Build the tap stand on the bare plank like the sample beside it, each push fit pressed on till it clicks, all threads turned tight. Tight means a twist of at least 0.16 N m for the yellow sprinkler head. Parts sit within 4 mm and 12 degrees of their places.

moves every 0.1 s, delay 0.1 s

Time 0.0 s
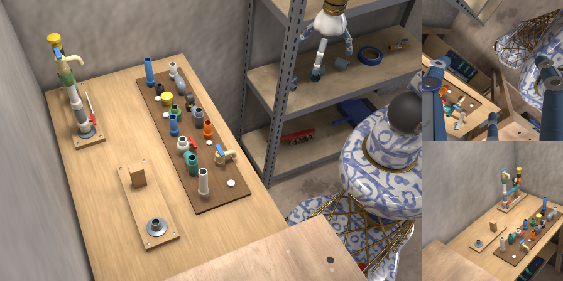C551 R581700496500600500561500420142t500418647i571541647m429541647e650624456

hold
R492501497t500506500i495497500m505497500
R480504492501500500500t500512500i490494500m510494500
R465507486503500502500t500511500i490494500m510494500
R453509481507501504500t500509499i491495499m509495499
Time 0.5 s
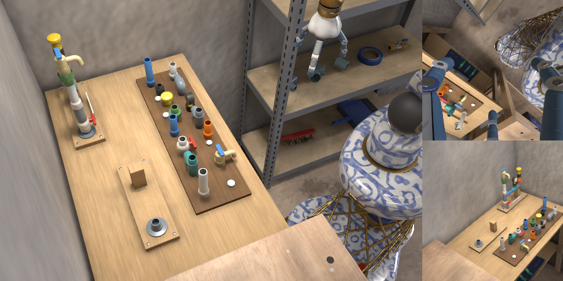C551 R573702493499600502561502420127t500429647i562536647m438536647e644622454

R446511478510501505500t500506500i491495500m509495500
R441512476511500507500t500505500i490495500m510495500
R439513475510499508500t500506500i490494500m510494500
R440512475508497509500t500507500i490494500m510494500
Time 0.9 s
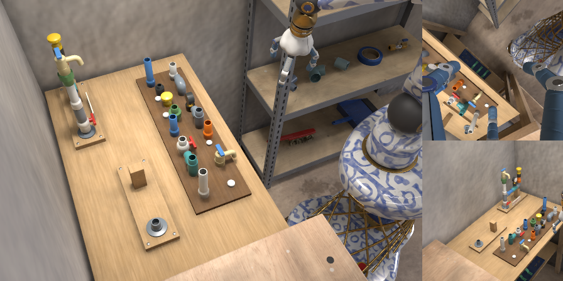C551 R546707483490598518559520422102t500437647i549529647m451529647e627621447

R439512475505496509500t500508500i490494500m510494500
R438512475502496509500t500508500i490494500m510494500
R438513476499496509500t500508500i490494500m510494500
R439512477495496509500t500508500i490494500m510494500
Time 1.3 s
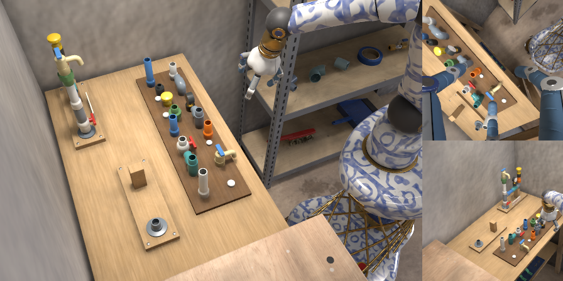C551 R523712474480596520561528426081t500446647i539523647m461523647e608623436

R439512477491497508500t500509500i489494500m511494500
R439512478488498508500t500510500i489494500m511494500
R441512479488499508500t500512500i495497500m505497500
R444511480489500507500t500512500i496497500m504498500
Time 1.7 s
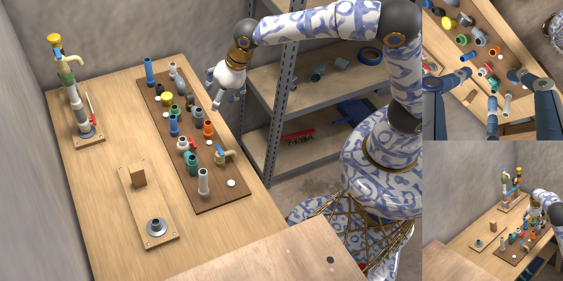C551 R498717464470595506560524424056t500457647i528516647m472516647e589631433

R452509482492500505500t500512500i498499500m502499500
R461507485495500503500t500505498i491495497m509495497
R476504490t500516494i477487489m523486489
R489501496t500502499i497499499m503498499
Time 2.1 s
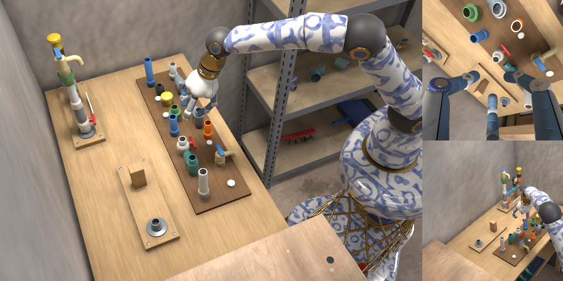C551 R482720458467594499559520422034t500470645i519511644m481511644e577640434

Rt500511497i491495496m509495496
Rt500495503i513508505m487508505
Ri510506504m490506504
Ri511506504
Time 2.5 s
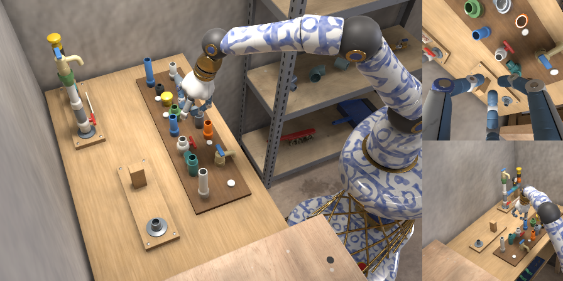C551 R481720457466594498559520422035t500473645i521512645m479512645e577640434

R500500501e499497498
Re497493498
R500501500e496489499
Re496487500
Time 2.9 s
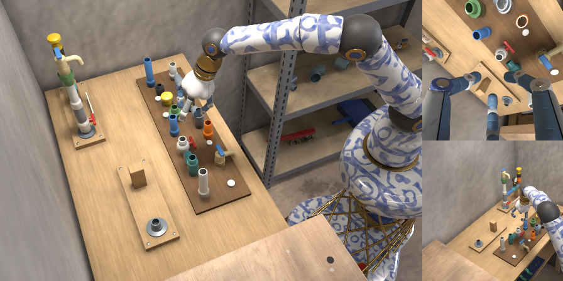C551 R481720458466594498559520422043t500470646i526515646m475515647e576637433

Re495485500
Re495485500
Re495486500
R501499500e495488500
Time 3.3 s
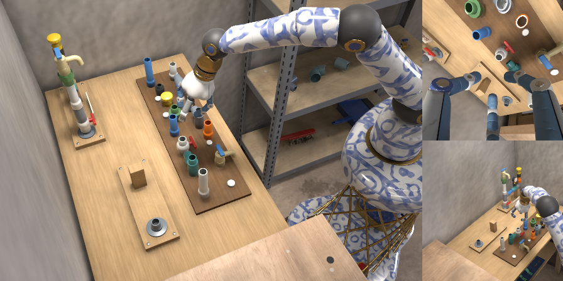C551 R481720458466594499559520422043t500470646i526515646m475515647e574631433

Re496489501
hold
Re498496500
hold
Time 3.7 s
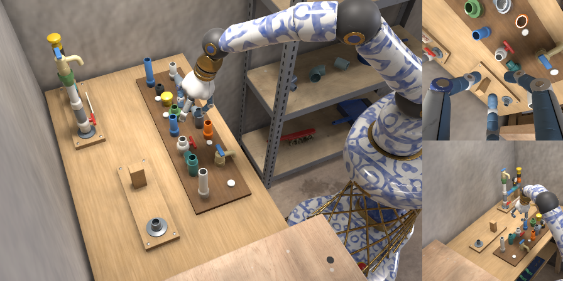C551 R481720458466594499559520422043t500470646i526515646m475515647e573628433

hold
hold
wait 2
R501499499
R502499498 B501499499
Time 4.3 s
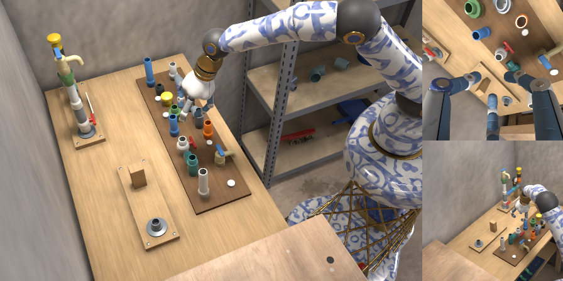C551 R481720458466594499559520422043t500470646i526515646m475515647e573628433

R503500497 B502498498
R503500496 B503496497
R504500495499499500500 B503495497
R506499494 B504495496
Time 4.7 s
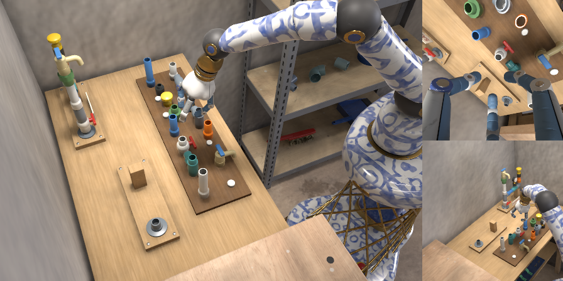C551 R481720457466594499559520422043t500470646i526515646m475515647e572627434

R508500494500499500500 B505495496
R509500492 B506494495
R509500491500499500500 B506492494
R510500491500498500500 B507491493
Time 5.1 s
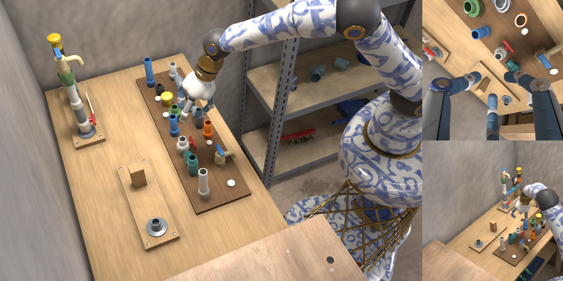C551 R481720457465594498559520422043t500470646i526515646m475515647e572624434

R511499490 B507491493
R512499489 B508491493
R513500488500499499500 B508490492
R513500488500498499500 B509489491
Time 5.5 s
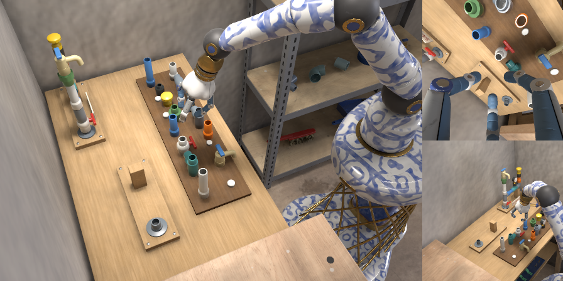C551 R481720457465594498559520422043t500470646i526515646m475515647e570621436

R513500487500497500500 B509489491
R515499486 B510488491
R516500485500498500500 B510488491
R515500486500498499500 B510487490
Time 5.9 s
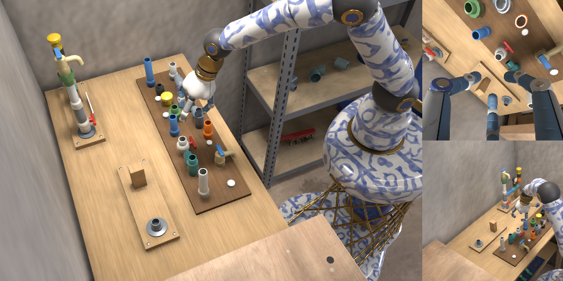C551 R481720457465594498559521422043t500470646i526515646m475515647e569618438

R516500485500498499500 B511487490
R517500485500498500500 B511487490
R517500484500498500500 B511487489
R517499484500498500500e514494494 B511486489
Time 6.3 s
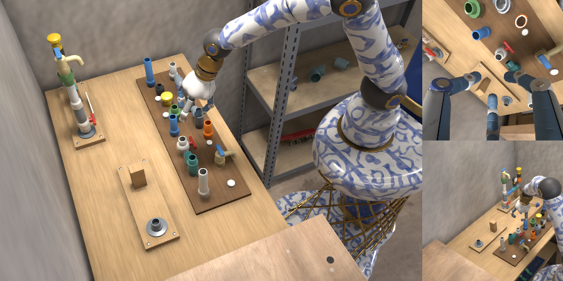C551 R482720457465594499559521422043t500470646i526515646m475515647e568614440

R517500485500498499500 B511486489
R517500484500497499500 B511486489
R517500484 B511486489
R517499485500498500500 B511486490
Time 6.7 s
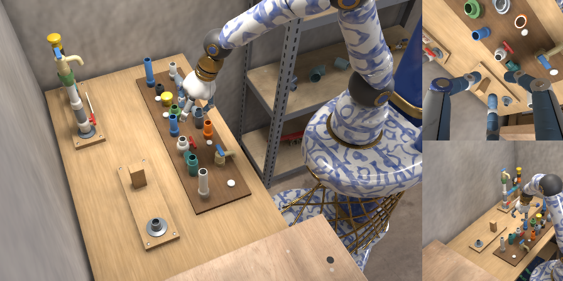C551 R482720457466594499559521422043t500470646i526515646m475515647e566612443

R517500485500498500500 B511486490
R516500485500498500500 B511487489
R516500485499498499500 B511487489
R516499485500498499500 B511487490
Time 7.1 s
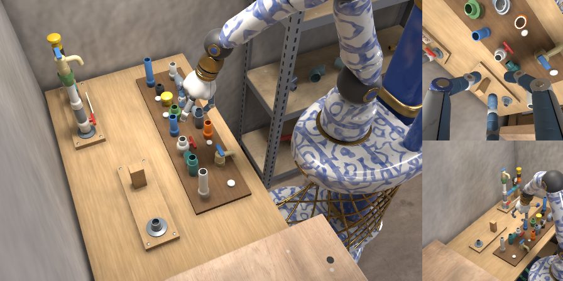C551 R482720457465594499559521422043t500470646i526515646m475515647e565610447

R515499486500498500500 B510487491
R515500487500498500500 B510488491
R514500487500498500500 B509489491
R513500487500498499500 B509489491
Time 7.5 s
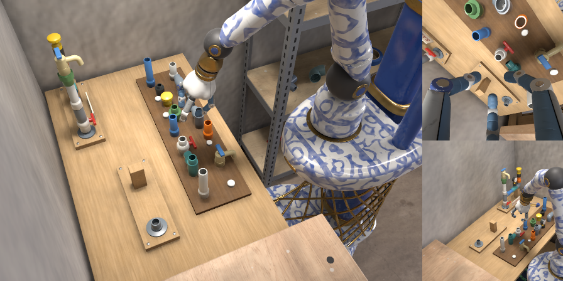C551 R482720457465594499559521422043t500470646i526515646m475515647e564608451

R513500488500498499500 B508490492
R512500490 B508490493
R511499490500499500500 B508491493
R510500490500498500500 B507492493
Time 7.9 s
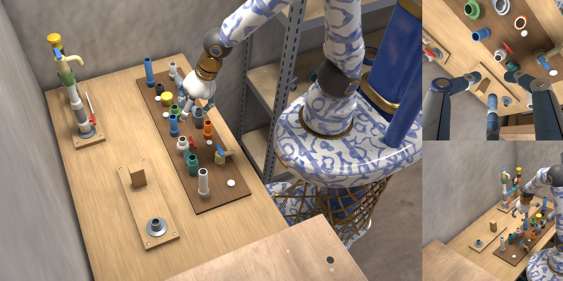C551 R481720457466594499559520422043t500470646i526515646m475515647e563607454

R509500491 B506493494
R509500492 B505493495
R507499494500499500500 B505494496
R506499495 B504495496
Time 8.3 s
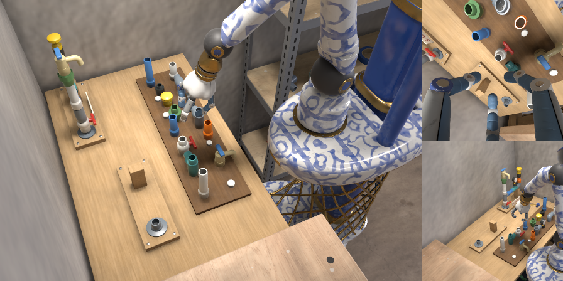C551 R481720457465594499559520422043t500470646i526515646m475515647e563606457

R506500495 B504496497
R504500496 B503497497
R502500497 B502497498
hold
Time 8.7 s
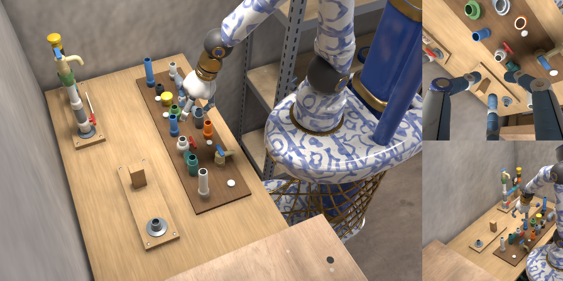C551 R481720457466594499559520422043t500470646i526515646m475515647e563606459

R501499500500499500500
hold
hold
R500500500
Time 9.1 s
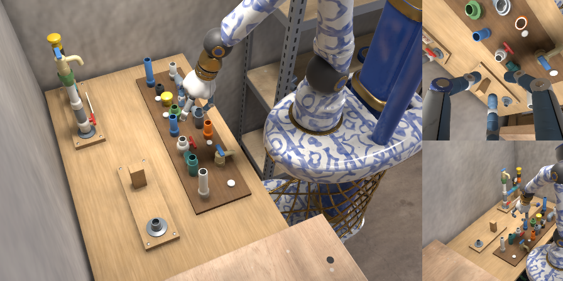C551 R481720457466594498559520422043t500470646i526515646m475515647e563606459

hold
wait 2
R496510500500500499500
R493520500500500496500
R488529500500501490500
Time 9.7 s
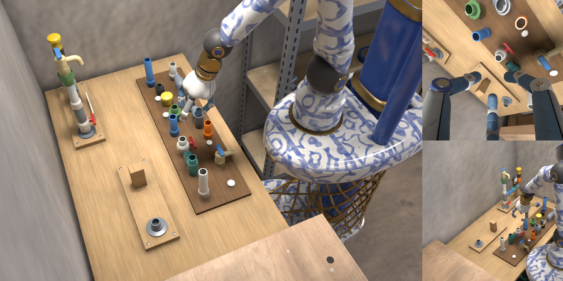C551 R481723457467594498559520422043t500470646i526515646m475515647e558607456

R487534500500501485500
R487535499500501480500
R488532499501501479500
R492527500500500485500
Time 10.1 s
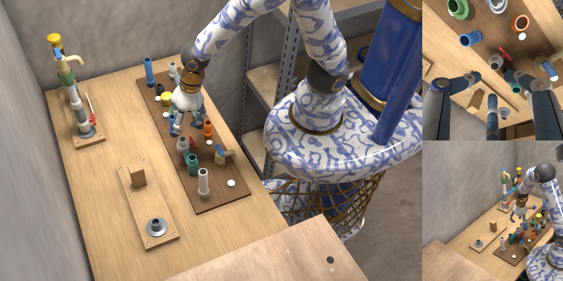C551 R475738457494600500561504421044t500470646i526515646m475515647e535617448

R496522500500500493500
R499513501
hold
hold
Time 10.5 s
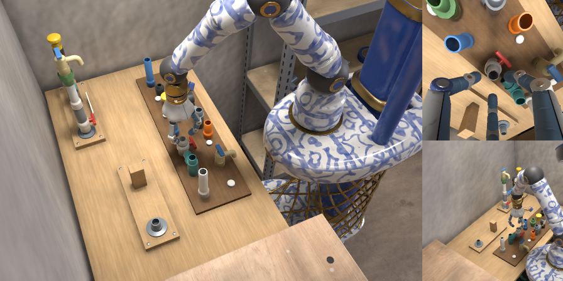C551 R475744457500600500562500421044t500470646i526515646m475515647e528621447

hold
hold
R501510500
R502520500500499500500
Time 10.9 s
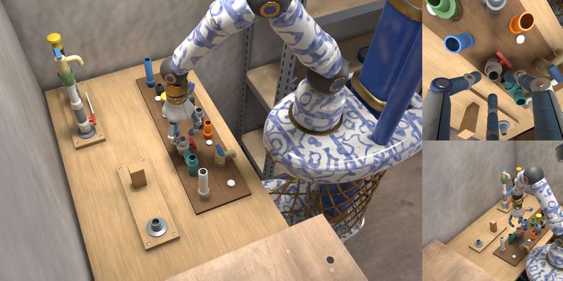C551 R475746457500600500562500421044t500470646i526515646m475515647e528622447

R501523500
R501519500
R501511501
hold
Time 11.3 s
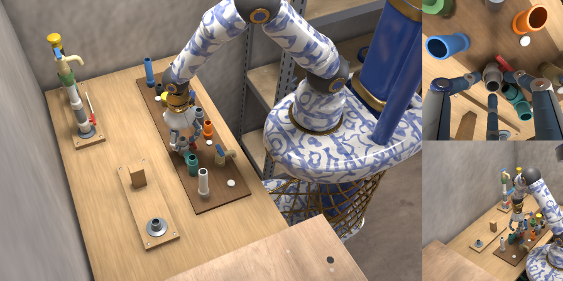C551 R475754458500600500562500422044t500470646i526515646m475515647e523625447

R500501500
hold
Rt500505500i496497500m505497500
Rt500510500i491495500m510494500
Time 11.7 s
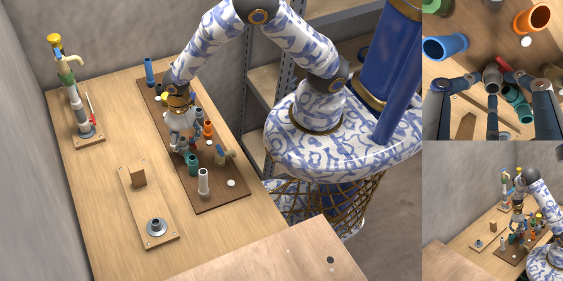C551 R475754457500600500562500422042t500471646i525515646m475514647e522626447

Rt500511500i490494500
Rt500503499i495497498m505497498
Rt500501500i499499500m502499500
Rt500502500i497498499m503498499
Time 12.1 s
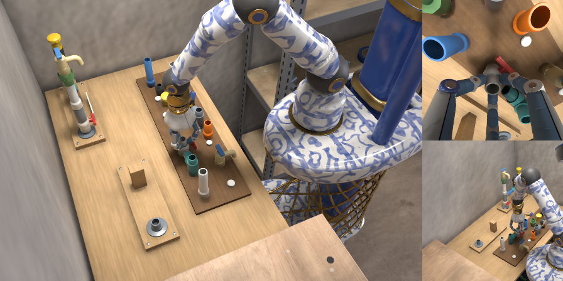C551 R475754457500600500562500422025t500479646i518510646m483510646e523626447

Rt500506498i492496497m508496497
Rt500507498i491495497m509495496
Rt500507497i491495496m509495495
Rt500508497i489494495m511494495
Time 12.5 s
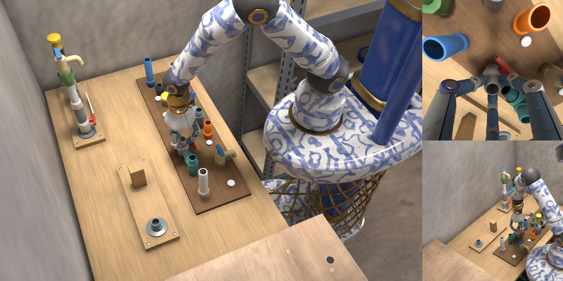C551 R475754457500600500562500422020t500481646i516509646m485508646e522626447

Rt500509496i489493494m511493494
Ri488493494
Rm511493494
R500492500t500510496m512493494
R500479500i487493493e513490497
R500464500500500502500m513493493e525482499
R501452500500500506500t500510495i487492493e538474504
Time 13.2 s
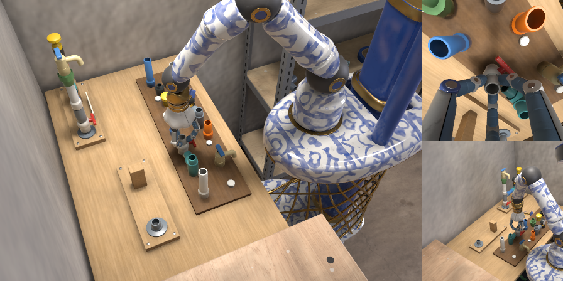C551 R475748457500600500562500422020t500481646i516509646m485508646e528621447

R499449491499500512500t500512495i485491492m515491492e547471507
R495456474497500518500t500513494i484491491m516491491
R491471456496500520500
R488486445494500518500
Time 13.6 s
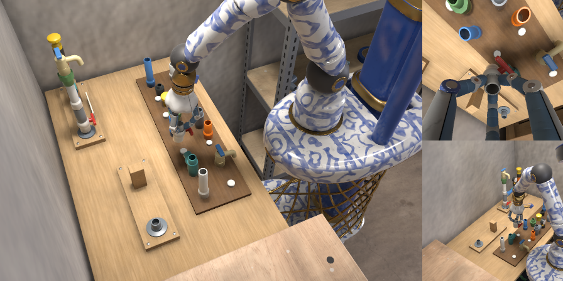C551 R473729450480598497561510421020t500481646i516509646m486508646e546611449

R486496439493500513500
R484499437493499506500
R484500437495499498500
R483500437497499493500e483517465
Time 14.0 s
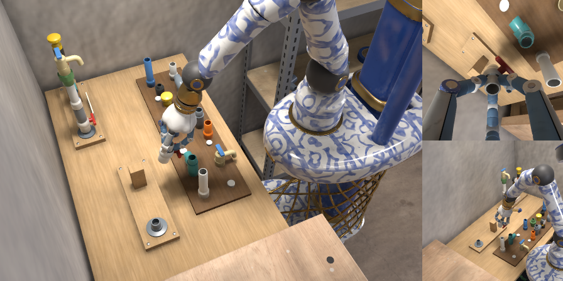C551 R467727425466593489560512421020t500481646i516509646m486508646e546613442

R483500436501499488500
R482500437505499482500
R482503441508500480500
R483509446508500483500
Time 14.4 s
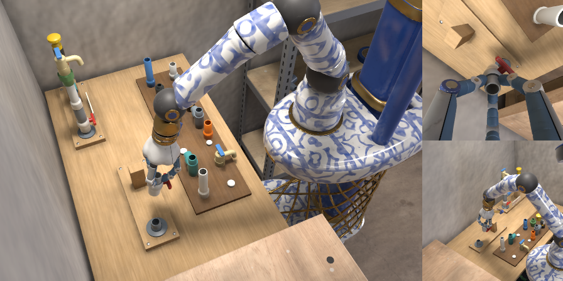C551 R459727396489599494562502421020t500481646i516509646m486508646e534627423

R489516461506500489500
R495524481502500494500
R499521495
R499511501
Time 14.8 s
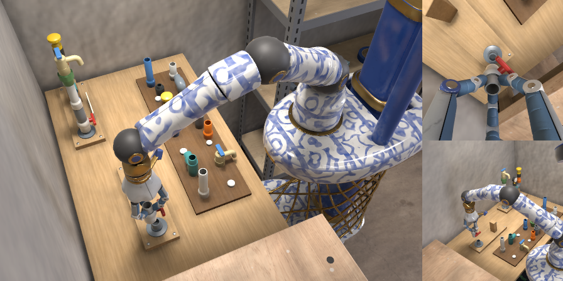C551 R457736385501600500562500421020t500481646i516509646m486508646e525641415

R500502500
hold
hold
R502506506
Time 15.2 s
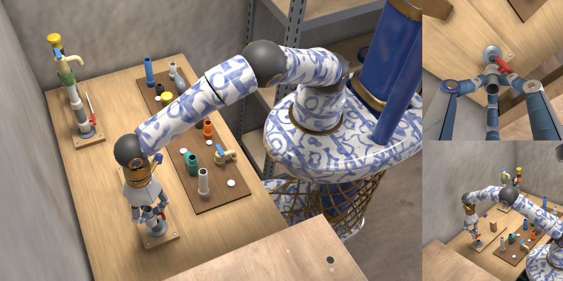C551 R457737385500600500562500421020t500482646i516509646m486508646e525641415

R504514511501499500500
R504517511501499499500
R503516507
R502513504
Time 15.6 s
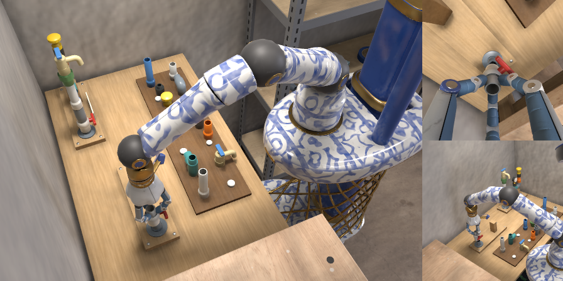C551 R458743389501600501563500422020t500482646i516509646m486508646e524642415

R501512502
R500513500
R500514500
R500512500
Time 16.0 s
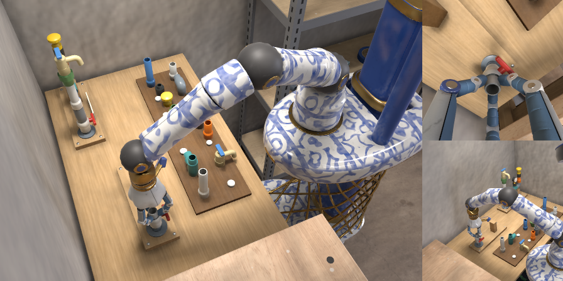C551 R459747389501600501563500422020t500482646i516509645m486508646e523644415

hold
hold
R500509500t500519490i478487486m522486485e500505496
R500511500t500521488i475485483m525485482
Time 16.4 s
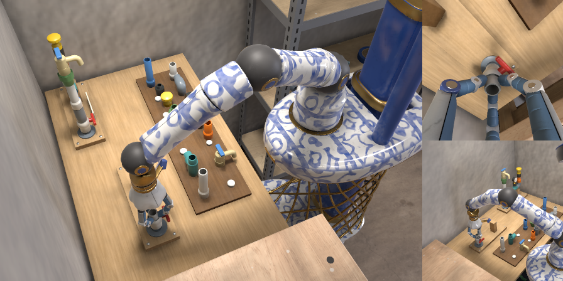C551 R459748389501600500563500422019t500482646i516509645m486508646e523644414

R500514500i474485483m526485481
R500516500
R500517501m526485482
R500520500
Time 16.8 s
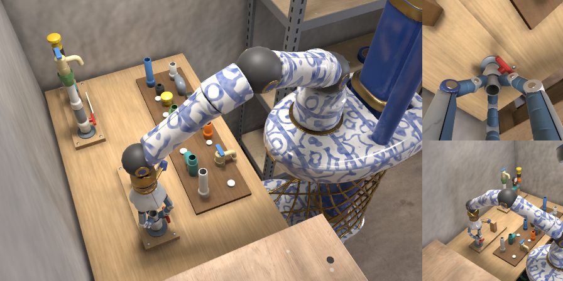C551 R459750389501600500563500422019t500482645i516508644m486508645e523645414

hold
hold
R499513501t500519490i476487486m524486485
R499507501t500517492i479489489m520488488
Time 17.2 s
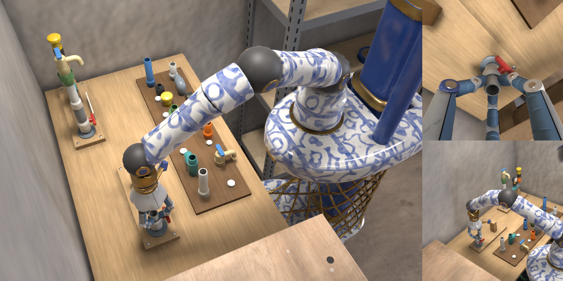C551 R459750389500600500563499422019t500482645i516508644m486508644e523645414

R500502501t500514494i481490491m518489490
R500497500t500513495i483491492m516490491
R500495500t500512495i484491492m515491491
R499494500t500511495i485492492m514492492
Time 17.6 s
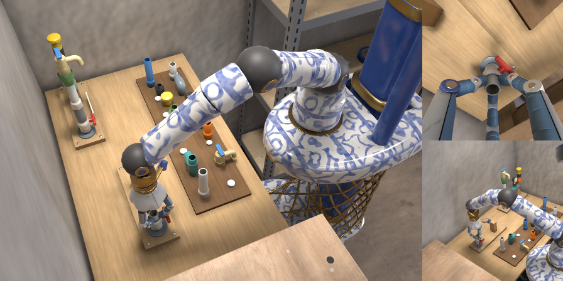C551 R459749389501600501563500422020t500481646i516509645m486508645e523644414

Ri486492493m514492493
R499495500t500510495m513492493
hold
Rt500510496
R500496500
R500498500i486492493m512493493
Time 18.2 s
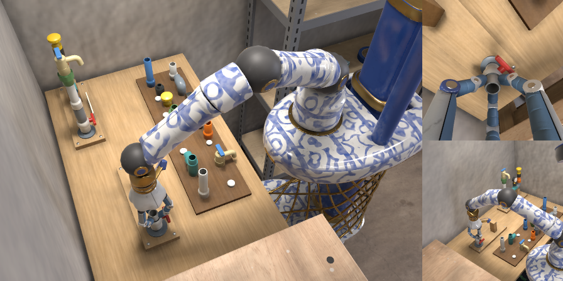C551 R459749389501600501563500422020t500481646i516509646m486508646e523644415

R500500500t500508497i490494495m509495495
Rt500503499i496498499m503498499
Rt500499500i501500500m499500500
Rt500499500i501501500m499501500
Rt500498499i501501499m498501499
Rt500498499i502501499
Rt500494500i505503500m494503500
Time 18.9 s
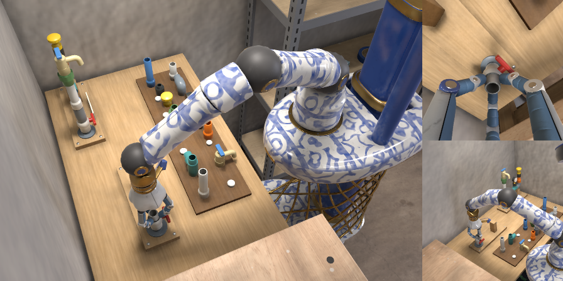C551 R458749389501600501563500422025t500479646i519510646m484510646e523644414

Rt500492501i507505501m491505501
hold
Rt500496500i504503500
Rm497502500
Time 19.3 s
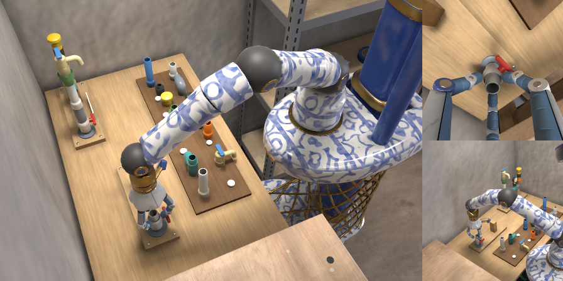C551 R458749389501600501563500422042t500471647i525515647m476514646e523644414

hold
hold
hold
R500487501
R501474505500500501500
